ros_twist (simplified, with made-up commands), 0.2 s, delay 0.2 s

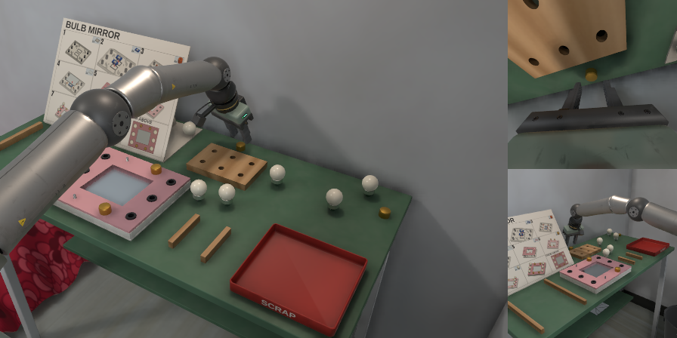R 854 -4 44, 39 -11 -91, 26 97 -1, 41. Base. Camera -82 -535 702, 72 37 -58, 48 -88 3

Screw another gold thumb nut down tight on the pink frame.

twist: {linear: {x: 0.000, y: 0.001, z: -0.026}, angular: {x: 0.00, y: 0.00, z: 0.00}}
gripper: {position: 0.041}
cmd_vel: {linear: {x: 0.000, y: 0.000}, angular: {z: 0.00}}
